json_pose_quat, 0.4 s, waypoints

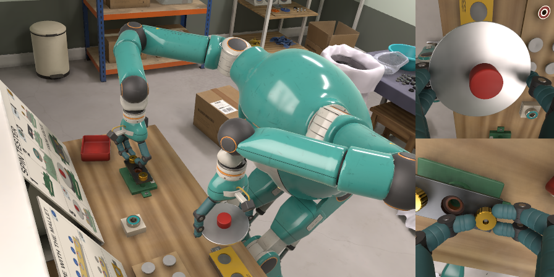R 484 -110 43, 1 0 -100, 35 -94 1, 17, tips 0 -18 130, 12 16 131, -12 16 131. L 414 273 128, 0 0 -100, 100 0 0, 93, tips 0 58 146, 12 -54 147, -12 -51 147. Base. Camera 804 803 797, -43 -70 -56, -88 46 10
{"right": {"position": [0.484, -0.110, 0.043], "rotation": [0.002, 0.984, 0.176, 0.005], "gripper": 0.017, "thumb": [0.000, -0.018, 0.130], "index": [0.012, 0.016, 0.131], "middle": [-0.012, 0.016, 0.131]}, "left": {"position": [0.414, 0.273, 0.128], "rotation": [0.001, -0.708, -0.706, -0.002], "gripper": 0.093, "thumb": [0.000, 0.058, 0.146], "index": [0.012, -0.054, 0.147], "middle": [-0.012, -0.051, 0.147]}, "base": [0.000, 0.000, 0.000]}

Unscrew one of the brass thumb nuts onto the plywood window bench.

{"right": {"rotation": [0.001, 0.794, 0.608, 0.004], "gripper": 0.002, "thumb": [0.000, -0.010, 0.124], "index": [0.012, 0.010, 0.127], "middle": [-0.012, 0.010, 0.127]}, "left": {"gripper": 0.078, "thumb": [0.000, 0.042, 0.146], "index": [0.012, -0.040, 0.148], "middle": [-0.012, -0.044, 0.147]}}
